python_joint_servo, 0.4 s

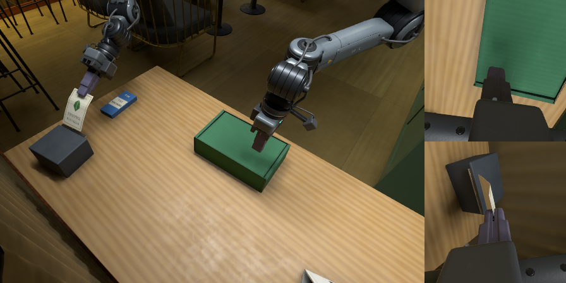R joints 43 59 -119 76 44 -15 -2, 484 -438 166, 86 10 -50, 50 6 86, 0. L joints -14 0 -30 99 33 -78 -95, 329 77 142, 11 -7 -99, -99 1 -12, 0. Torso joints 673. Base. Camera 775 205 678, -55 -34 -77, -57 82 5
right.servo_j([0.757, 1.023, -2.083, 1.326, 0.763, -0.256, -0.033])
right.gripper.move(0.000)
left.servo_j([-0.239, 0.000, -0.530, 1.733, 0.584, -1.357, -1.658])
left.gripper.move(0.000)
torso.move(0.673)
base.move(0.000, 0.000, 0.000)

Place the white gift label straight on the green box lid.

right.servo_j([0.721, 1.021, -2.081, 1.425, 0.821, -0.331, -0.117])
left.servo_j([-0.241, 0.002, -0.529, 1.736, 0.584, -1.357, -1.658])
